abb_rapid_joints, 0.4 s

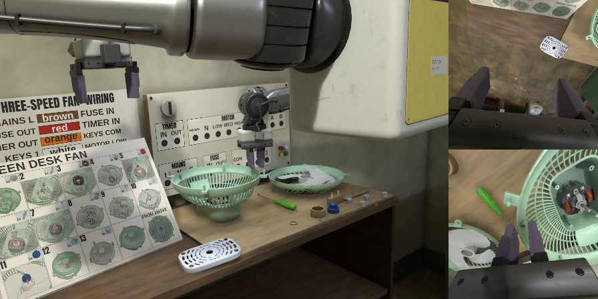R joints 72 37 -91 104 -107 82 -87, 490 -149 160, 0 0 -100, 42 91 0, 18. L joints 103 66 -90 123 101 -97 58, 416 306 402, 0 0 -100, 0 -100 0, 94. Torso joints 431. Base. Camera -314 591 431, 77 -60 -20, -62 -78 -6
T_ROB_R: MoveAbsJ [71.6,37.1,-90.9,103.6,-107.2,81.7,-87.4], vmax, fine, tool0;
T_ROB_R: g_MoveTo 17.9;
T_ROB_L: MoveAbsJ [103.0,65.7,-90.0,122.8,101.0,-97.0,57.9], vmax, fine, tool0;
T_ROB_L: g_MoveTo 94.0;
Set_torso [430.6];
Set_base [0.0,0.0,0.0];

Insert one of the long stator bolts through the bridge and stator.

T_ROB_R: MoveAbsJ [67.0,51.7,-87.3,115.2,-109.4,82.1,-52.1], vmax, fine, tool0;
